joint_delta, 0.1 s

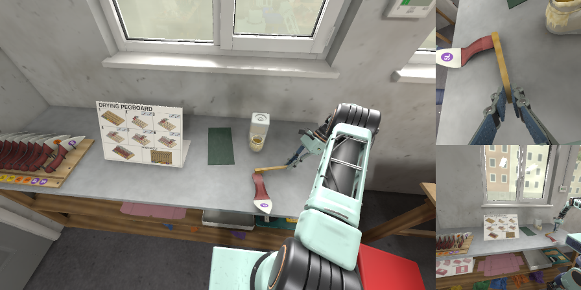R joints 24 75 -6 55 24 82 46, 531 -156 41, -28 49 -82, 96 18 -22, 13. Torso joints 408. Base. Head 6 49. Camera -2 143 762, 66 7 -75, 10 -99 0

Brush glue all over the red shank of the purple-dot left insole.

R500455499580500463481496 B500500500 E499500
